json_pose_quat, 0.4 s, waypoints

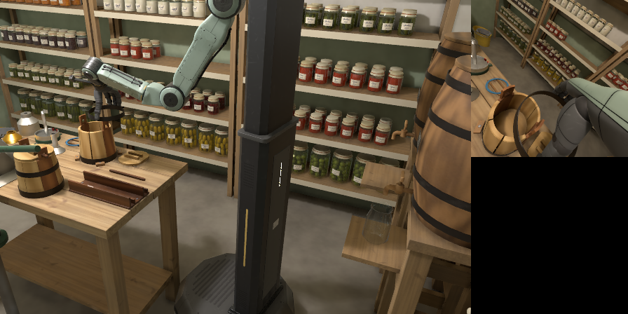R 660 117 240, 7 2 -100, 48 -88 1, 115, tips 19 -28 139, 27 140 141, 5 141 141, -16 136 141. Base. Camera -713 1124 837, 49 -75 -45, -83 -56 3
{"arm": {"position": [0.660, 0.117, 0.240], "rotation": [0.003, -0.968, -0.249, -0.035], "gripper": 0.115, "thumb": [0.019, -0.028, 0.139], "index": [0.027, 0.140, 0.141], "middle": [0.005, 0.141, 0.141], "ring": [-0.016, 0.136, 0.141]}, "base": [0.000, 0.000, 0.000]}

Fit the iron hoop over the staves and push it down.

{"arm": {"position": [0.724, 0.138, 0.237], "rotation": [0.005, -0.965, -0.263, -0.018], "thumb": [0.016, -0.002, 0.147], "index": [0.026, 0.124, 0.146], "middle": [0.006, 0.129, 0.144], "ring": [-0.015, 0.126, 0.144]}}
